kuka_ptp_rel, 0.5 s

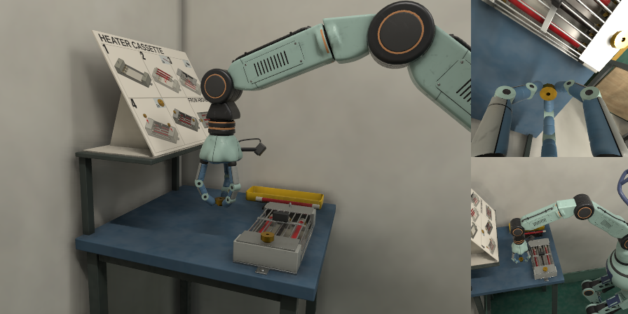R joints -4 32 68 -1 69 -92, 579 44 104, -1 0 -100, -12 99 0, 23, tips 0 -21 146, 16 9 146, -17 8 146. Torso joints 155. Base. Camera 215 719 345, 43 -88 -18, -90 -44 3

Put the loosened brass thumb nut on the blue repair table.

PTP_REL {A1 -5.42, A2 10.95, A3 -13.49, A4 -1.26, A5 2.66, A6 28.62}
GRIP(7.9)
